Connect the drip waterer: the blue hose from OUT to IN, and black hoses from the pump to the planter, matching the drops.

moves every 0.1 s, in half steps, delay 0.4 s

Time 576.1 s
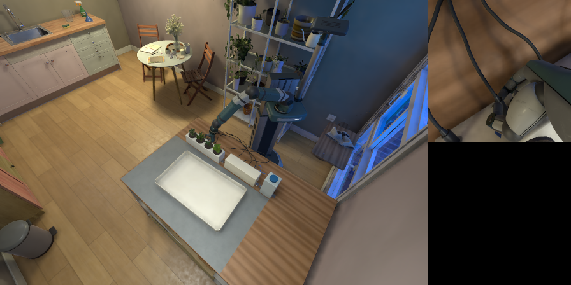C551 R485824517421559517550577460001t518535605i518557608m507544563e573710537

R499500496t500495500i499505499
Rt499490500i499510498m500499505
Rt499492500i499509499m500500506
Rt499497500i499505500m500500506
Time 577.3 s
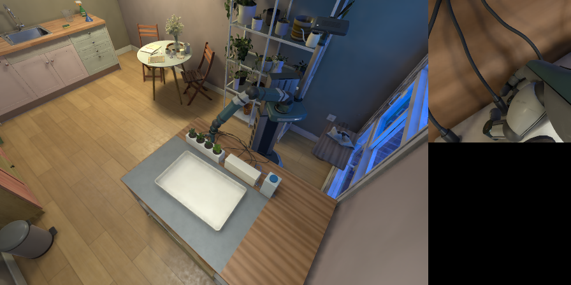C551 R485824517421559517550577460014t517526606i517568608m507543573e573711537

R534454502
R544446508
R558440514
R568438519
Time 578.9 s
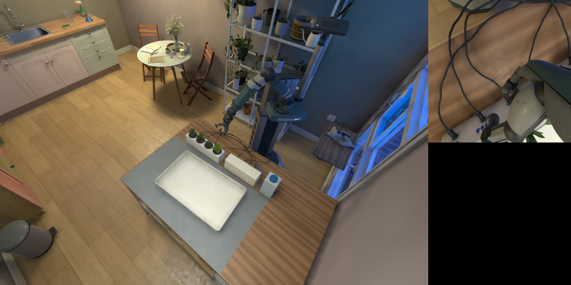C551 R513797523421559515551577461026t516518607i516576608m507543574e594677542

hold
hold
hold
hold
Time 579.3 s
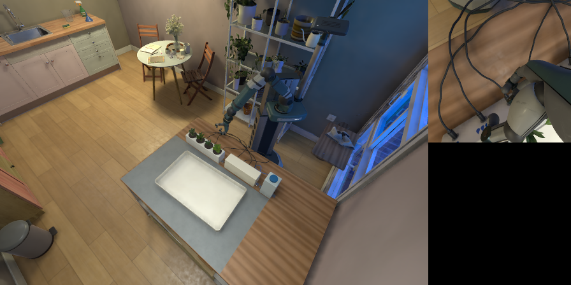C551 R513797523421559515551577461026t516518607i516576608m507543574e594677542

hold
hold
hold
hold
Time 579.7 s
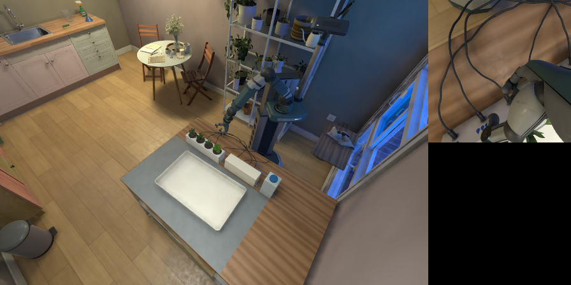C551 R513797523421559515551577461026t516518607i516576608m507543574e594677542

done
